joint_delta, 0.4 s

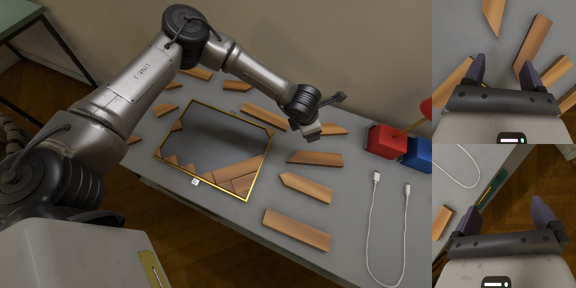R joints 20 78 -27 135 -127 78 61, 415 -385 165, 48 -7 -88, -16 -99 0, 94. L joints 90 35 -110 93 -113 45 44, 633 151 108, 46 -21 -86, -43 -90 0, 66. Torso joints 282. Base. Head 56 63. Camera 195 52 651, 25 37 -89, 83 -56 0

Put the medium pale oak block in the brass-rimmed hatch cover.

R499502500500501498500500 L445372557189687460197500 B500500500
